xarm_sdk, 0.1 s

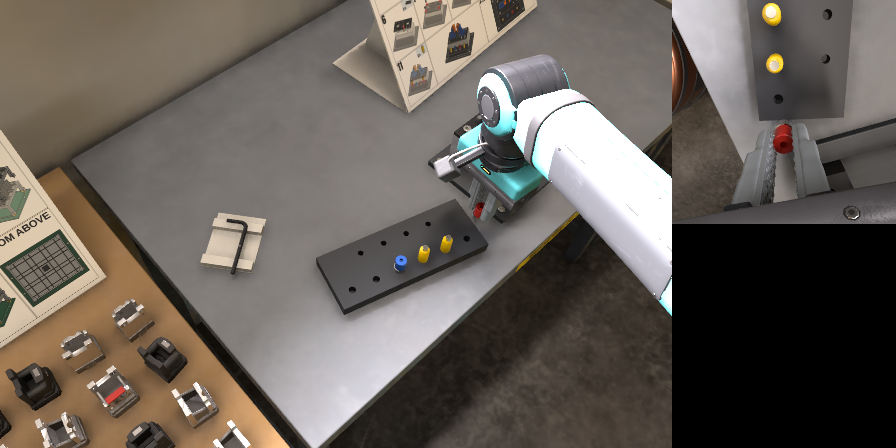R 547 -333 92, 0 0 -100, 96 -29 0, 15. Camera 428 200 823, 32 -44 -84, -81 -59 0
arm.set_servo_cartesian([547.4, -333.4, 92.4, 179.7, 0.0, 72.9])
arm.set_gripper_position(118)

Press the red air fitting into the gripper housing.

arm.set_servo_cartesian([541.9, -394.2, 104.9, 179.8, 0.0, 52.9])
arm.set_gripper_position(3)
